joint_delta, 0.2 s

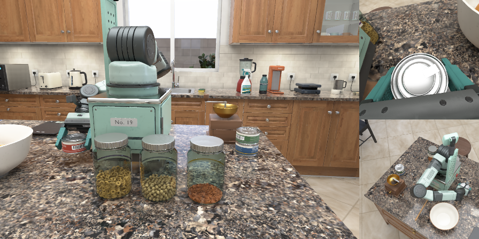R joints -83 96 56 135 -66 47 102, -212 -36 973, 5 -78 -62, -100 -6 0, 87. Camera 200 -750 1250, -8 97 -24, 100 8 1

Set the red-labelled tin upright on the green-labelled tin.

R555471543511540495521490
